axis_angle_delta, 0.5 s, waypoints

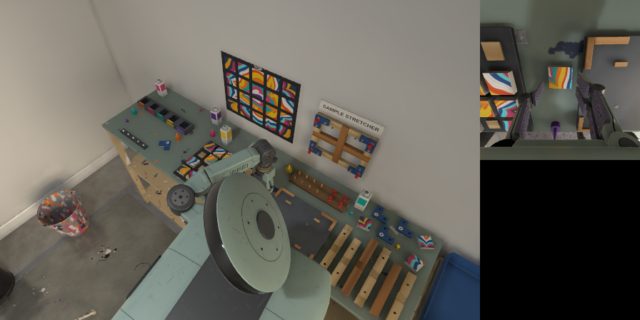R 584 203 60, -1 1 -100, -16 -99 -1, 58. Base. Camera -84 -145 1162, 52 36 -77, 53 -85 -4

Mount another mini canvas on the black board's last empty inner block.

position: -0.1 -0.1 -3.5; rotation: -0.29 -0.37 -0.88 0.6
base: 0.0 0.0 0.0
